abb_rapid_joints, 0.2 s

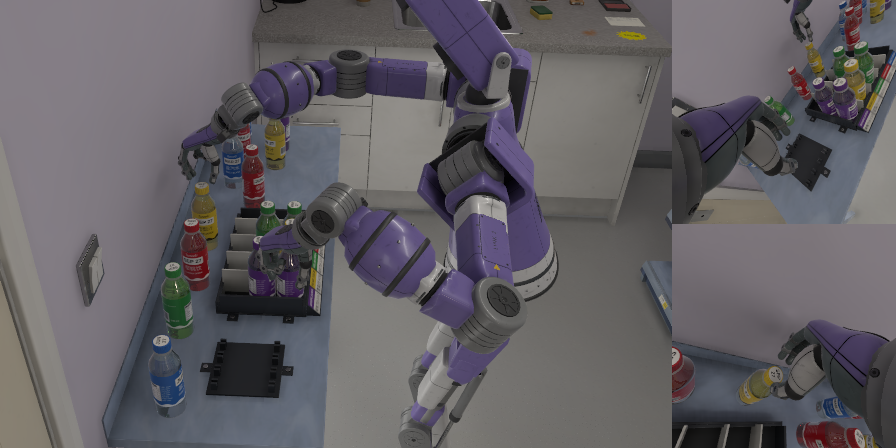R joints 99 2 -89 60 55 -76 70, 609 53 200, 1 0 -100, 99 -14 1, 39, tips 15 20 124, 24 74 125, 6 74 125, -10 40 66. L joints 142 112 -110 125 92 -78 -4, 301 400 244, 1 0 -100, -94 35 -1, 39, tips 15 -20 125, 24 -74 126, 6 -74 125, -10 -40 66. Torso joints 533. Base. Camera 0 1376 1082, 18 -80 -58, -97 -23 3
T_ROB_R: MoveAbsJ [99.0,2.2,-88.8,60.0,54.6,-76.5,69.7], vmax, fine, tool0;
T_ROB_R: g_MoveTo 39.1;
T_ROB_R: Set_thumb [15.3,19.7,124.4];
T_ROB_R: Set_index [23.8,73.8,125.3];
T_ROB_R: Set_middle [6.5,73.7,125.4];
T_ROB_R: Set_ring [-9.8,40.3,65.8];
T_ROB_L: MoveAbsJ [142.0,112.4,-110.2,125.2,91.9,-78.2,-4.5], vmax, fine, tool0;
T_ROB_L: g_MoveTo 39.0;
T_ROB_L: Set_thumb [14.6,-19.9,124.5];
T_ROB_L: Set_index [24.1,-73.7,125.6];
T_ROB_L: Set_middle [6.3,-74.0,125.4];
T_ROB_L: Set_ring [-9.8,-40.0,65.7];
Set_torso [533.3];
Set_base [0.0,0.0,0.0];

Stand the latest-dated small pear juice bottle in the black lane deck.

T_ROB_R: MoveAbsJ [98.8,2.0,-88.9,59.6,54.4,-76.5,70.0], vmax, fine, tool0;
T_ROB_R: g_MoveTo 39.7;
T_ROB_R: Set_thumb [15.4,19.5,124.4];
T_ROB_R: Set_index [23.8,73.7,125.3];
T_ROB_R: Set_middle [6.5,73.4,125.3];
T_ROB_R: Set_ring [-9.8,40.3,65.9];
T_ROB_L: g_MoveTo 39.4;
T_ROB_L: Set_index [24.0,-74.3,125.6];
T_ROB_L: Set_middle [6.3,-74.5,125.4];
Set_base [-0.1,0.0,0.0];
